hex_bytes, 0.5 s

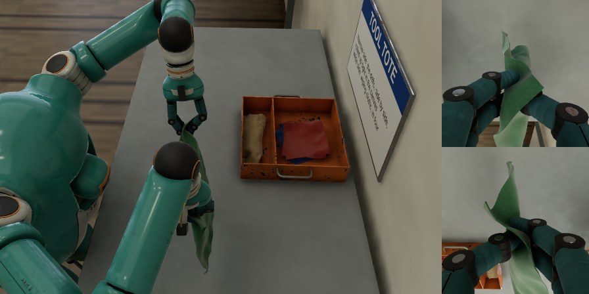R -58 733 531, 5 96 29, -100 5 2, 0, tips 0 -1 144, 12 2 147, -12 2 146. L -75 698 744, 7 98 -16, 100 -7 0, 0, tips 0 1 144, 12 -4 147, -12 -4 148. Base. Camera 1022, 0 71 70, 100 0 0

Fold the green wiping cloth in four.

8059207997FDA217E3FFF8008008008008008008008008008BA77389183B8B6823FED800800800800800800800800800800800800
